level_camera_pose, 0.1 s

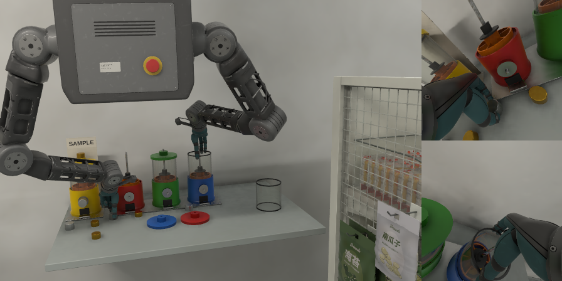R -67 359 1600, 1 100 0, 5 0 100, 96, tips 15 -14 122, 21 102 125, 4 102 125, -13 98 122. L -408 551 1415, 0 100 0, 46 0 -89, 15, tips 15 -25 124, 16 -68 125, 6 -43 71, -10 -40 63. Base. Camera 572, -1 19 98, 100 3 0
R483590650501600500505500600096t500500500i500500500m500500500r500500500 L398638604500600500546500411015t500500500i500500500m500500500r500500500 B500500500

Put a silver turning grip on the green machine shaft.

R483590650501600500505500600087t500507502i500496501m500497501r500499501 L398638604500600500546500411000t502479494i503520494m500500497r500500498
